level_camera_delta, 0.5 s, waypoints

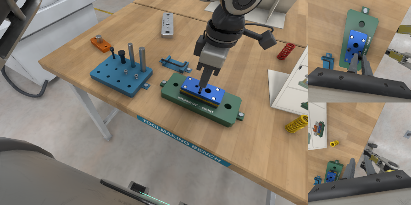R 365 189 49, 0 100 0, 8 0 -100, 27. L 138 298 288, 0 100 0, -46 0 -89, 12. Base. Head 20 54. Camera 406, 0 81 58, 100 0 0

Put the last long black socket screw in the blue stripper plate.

R500500500 L500512500500500500488 B500500500
